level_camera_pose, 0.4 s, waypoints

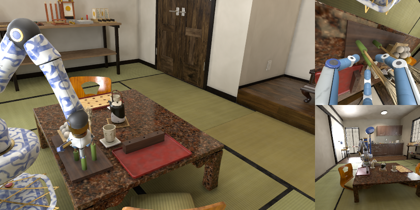R -323 621 914, -17 84 51, -27 -54 80, 43, tips 0 -30 147, 25 15 147, -25 15 147. Base. Camera 1099, 1 40 91, 100 -2 0
R419655479483584551473446580043t500500500i500500500m500500500 B500500500

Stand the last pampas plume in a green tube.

R425647460483584551473446580060t500492500i508504500m493504500
